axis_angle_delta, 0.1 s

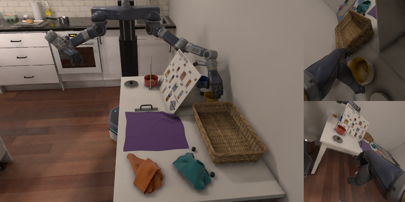R 399 -341 1012, 8 19 -98, 42 89 21, 38, tips 15 10 124, 15 84 126, 6 44 74, -10 40 66, -21 39 59. L 689 528 918, 2 8 -100, -100 0 -2, 96, tips 15 20 119, 21 -114 120, 4 -114 121, -12 -115 117, -28 -112 97. Base. Camera 1782 58 1604, -83 7 -55, 8 100 0

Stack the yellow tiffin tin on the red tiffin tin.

right position: 0.0 0.0 0.0; rotation: 0.15 -0.99 0.00 0.1; gripper: 3.8; thumb: 0.0 0.0 0.0; index: 0.0 0.0 0.0; middle: 0.0 0.0 0.0; ring: 0.0 0.0 -0.1; little: 0.0 0.0 0.0
left position: 0.1 0.2 -1.0; rotation: 0.99 0.01 0.14 0.2; thumb: 0.0 0.0 0.0; index: 0.0 0.0 0.0; middle: 0.0 0.0 0.0; ring: 0.0 0.0 0.0; little: 0.0 0.0 0.0
base: 0.0 0.0 0.0
